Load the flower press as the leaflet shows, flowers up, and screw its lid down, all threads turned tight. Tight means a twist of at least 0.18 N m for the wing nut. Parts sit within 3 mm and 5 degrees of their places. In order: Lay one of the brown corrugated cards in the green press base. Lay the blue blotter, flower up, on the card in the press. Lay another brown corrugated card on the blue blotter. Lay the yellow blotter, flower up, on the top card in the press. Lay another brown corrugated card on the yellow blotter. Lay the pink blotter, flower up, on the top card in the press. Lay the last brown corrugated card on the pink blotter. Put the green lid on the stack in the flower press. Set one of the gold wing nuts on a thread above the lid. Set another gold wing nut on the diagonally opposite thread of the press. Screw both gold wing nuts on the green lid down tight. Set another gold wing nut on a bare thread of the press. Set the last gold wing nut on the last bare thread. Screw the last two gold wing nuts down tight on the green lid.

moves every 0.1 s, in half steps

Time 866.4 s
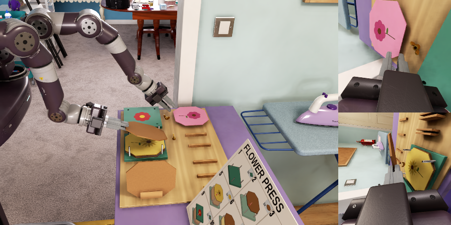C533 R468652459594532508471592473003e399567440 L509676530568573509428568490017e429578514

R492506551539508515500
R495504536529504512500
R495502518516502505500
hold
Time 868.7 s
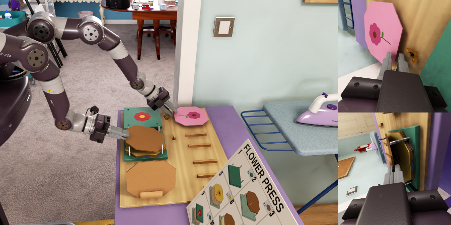C533 R467671468592537511463593495004e401582447 L511681528568573509427568490017e431584513

R496518496 L510498499
R498510498
hold
hold
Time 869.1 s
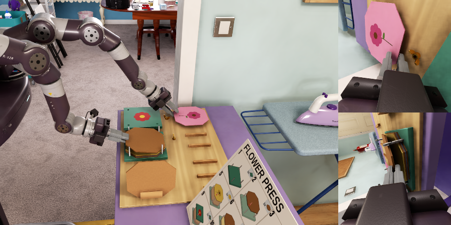C533 R466673468592538511463593495005e401585447 L513681529568573509428568490017e431584513

R498500498500500502510 L500498498500500500483
R498500498500500502508
hold
hold
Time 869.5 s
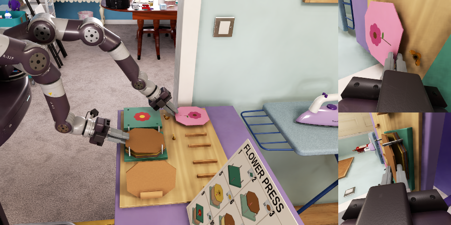C533 R466673468592538511462592495013e401584447 L513681529568573509428568490009e431585513

hold
hold
R496500496 L498488498500500494500
R490500497 L500476498501500488500
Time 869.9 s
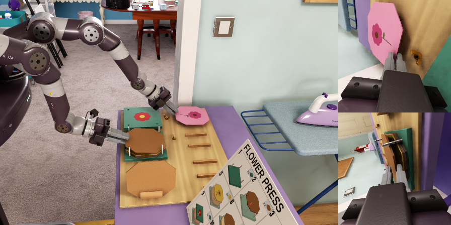C533 R466674467592539511462592495013e401584447 L513679529571570509430571490007e431584513

R478498496 L500458498502500478500
R471494492498500498500 L498442498506500469500
R470486480490498497500 L490426497505500466500
R477480464479496493503 L483418491504500466500
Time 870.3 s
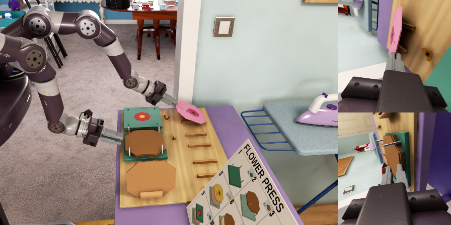C533 R460672464592538510463592489013e398583448 L512667528584552511448585493002e428578513

R492482442463492487500 L470426476504500472500
R504488423451490482500 L457444457503500480500
R510492413444490480500 L443466436501500488500
R510492413442490480500 L434482423502500494500
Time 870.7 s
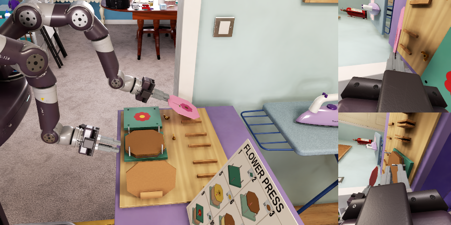C533 R461669448596528505477585453016e402584443 L502657518590541512459591494002e424569508

R510492413442488480500 L430488417500500496500
R508490417444488480503 L430490417500500496500
R508490417444490480500 L428492415
R508492415442490480505 L427492413
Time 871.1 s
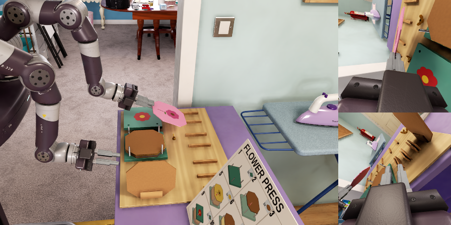C533 R464668431599516505494560420016e410589433 L486655501591540513461592494002e421565495

R510492417442488480500 L428492415500502498500
R508492417442488480506 L428492415
R508492417442488480500 L430492417500500496500
R508490419444490480500 L432492421
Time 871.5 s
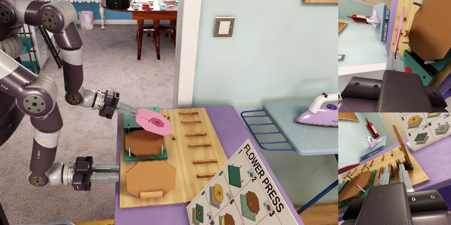C533 R466666413599505510508521403022e418595412 L471653483592538513462593495002e416563479

R505492433455492483500 L445494436
R503494454467492488500 L463496457
R500496478481496493500 L480498479
hold
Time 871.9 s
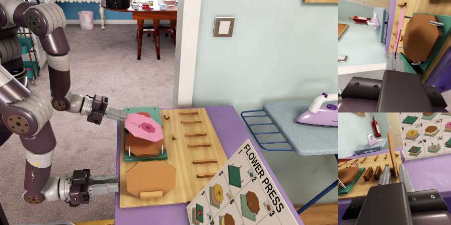C533 R467665404599499513513500401022e419598396 L465653475592538513463593495002e410562468

hold
L498498502
hold
R498498502
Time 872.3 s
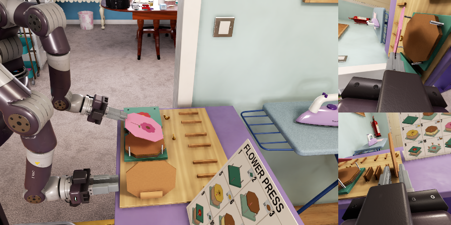C533 R467665405599500513513500401022e419598396 L465653475592538513463593495002e410562468

R498498504
L498498500
hold
hold
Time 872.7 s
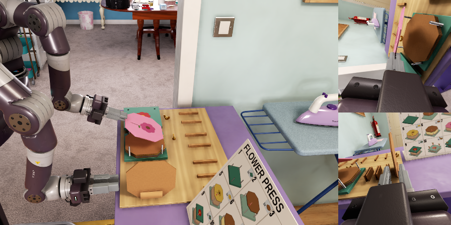C533 R467665405599500513513500401022e419598396 L465653475592538513463593495002e410562468

L498508502500500498500
L500518502
L504528502500500496500
L504534504
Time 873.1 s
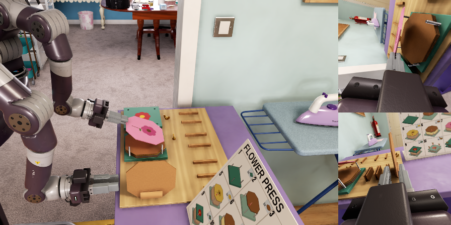C533 R467665405599500513513500401022e419598396 L466658475592536513464593495002e412567467

L502534502502500498500
R500498502 L498530502
R506498504 L494530500
R516498505 L490532501
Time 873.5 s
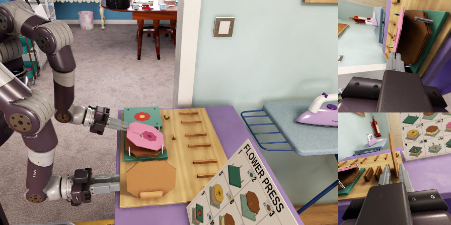C533 R468666405599500513513500401022e419598397 L466665475593535513465594496002e415575466

R527498506500500502500 L490532499
R531498506 L492530501
R525496506 L492524501
R516498505 L494518500
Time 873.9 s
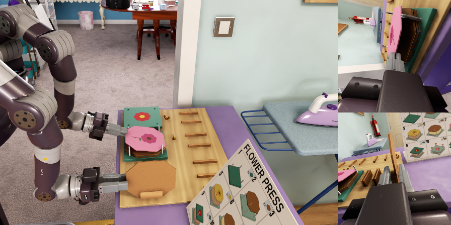C533 R474665406599500513513500401022e421597398 L464671475593535513466594496002e415582464

Le516508495
hold
R498498500
R498498500500500500478 L498500502498500500510
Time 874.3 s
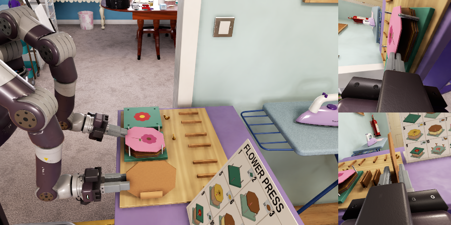C533 R475666406599500513513500401022e421597398 L464672475593535513466594496005e416583464

R498498502
hold
L498498500
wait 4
L498498502
hold
L498500502
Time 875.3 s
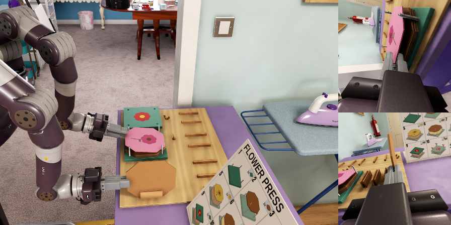C533 R475666406599501513513500401003e421597399 L464672475593535513465594495013e416583464

hold
L498498502
hold
R498490502 L496498502
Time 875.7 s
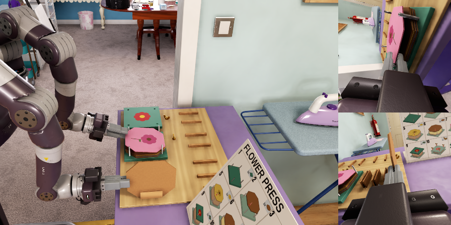C533 R475665406599501513513500401003e421597399 L464672475593535513465594495013e416583464

R498478500 L492502501
R498462500 L486502499
R498444502 L478500500
R498432504502500500500 L470492500502500498500
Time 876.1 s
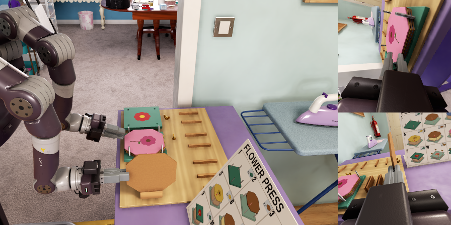C533 R475656406599501513513501401003e420589399 L461672475593535513465594495012e415584463

R497426508506500502500 L466482502502500496500
R495438518518500505500 L469480512501502488500
R495460534535500507500e491470515 L476484526502500478500e506540502
R496480548545502513500 L479492544502500476505
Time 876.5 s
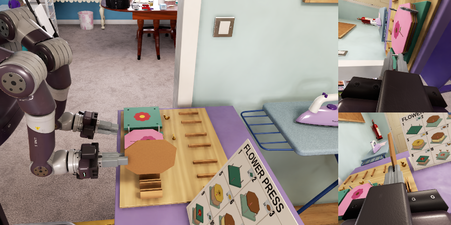C533 R474646411599504513512520403003e417576402 L455669478596524513476597497012e414587461

R494490561551504516500 L483498563503500484500
R489500569551506518500 L482502582501500492505
R488506577551510518500 L481502594500500498500
R488510583551512518500e486492549 L479504598500500502503e519510645
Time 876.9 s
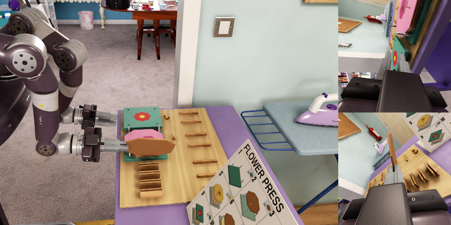C533 R473646426599513510501556417003e414570418 L451669496597520513480598498024e420594479

R488512583551512518500e463486571 L481506598500500504500e492498659
R486512583552512520500e461484565 L486510585e476500644
R484510581550512520500e468484558 L494518561500500502500
R488510579552510520500 L503524536
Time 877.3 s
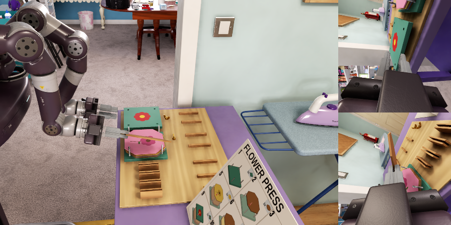C533 R470649444597524508484582445003e406568432 L449673512597522513478598497024e417595507

R490512579552510520500 L509526513
R488512579551510518500 L506518502
R486512579551510518500 L502506498
R487510571545510517500 L498500498
